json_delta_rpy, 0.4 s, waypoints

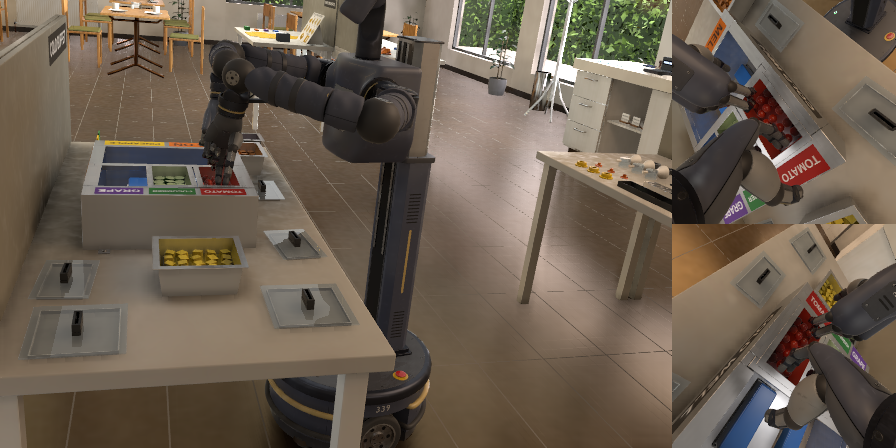R 500 136 131, 12 -38 -92, 14 92 -36, 61, tips 15 5 124, 23 76 126, 7 86 125, -10 40 66, -21 39 60. L 525 315 136, 23 46 -86, 7 87 49, 62, tips 15 -5 124, 23 -79 126, 7 -85 125, -9 -40 66, -21 -39 59. Base. Camera 907 1735 576, -40 -85 -34, -92 39 9

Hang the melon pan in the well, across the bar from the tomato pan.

{"right": {"position": {"x": -26.4, "y": -72.4, "z": 38.7}, "rotation": {"roll": 0.1, "pitch": 1.4, "yaw": -0.5}, "grip": 0.71, "thumb": {"thumb_x": 0.2, "thumb_y": 0.2, "thumb_z": 0.0}, "index": {"index_x": 0.1, "index_y": 11.6, "index_z": -0.5}, "middle": {"middle_x": 0.0, "middle_y": 1.8, "middle_z": -0.1}, "little": {"little_x": 0.3, "little_y": 0.0, "little_z": 0.1}}, "left": {"position": {"x": -26.6, "y": -72.9, "z": 41.8}, "rotation": {"roll": -0.7, "pitch": 1.6, "yaw": 0.0}, "grip": 0.71, "thumb": {"thumb_x": 0.1, "thumb_y": 0.2, "thumb_z": 0.0}, "index": {"index_x": 0.5, "index_y": -8.3, "index_z": 0.0}, "middle": {"middle_x": -1.0, "middle_y": -2.8, "middle_z": -0.2}, "ring": {"ring_x": 0.0, "ring_y": 0.1, "ring_z": 0.0}, "little": {"little_x": 0.2, "little_y": 0.0, "little_z": 0.0}}}
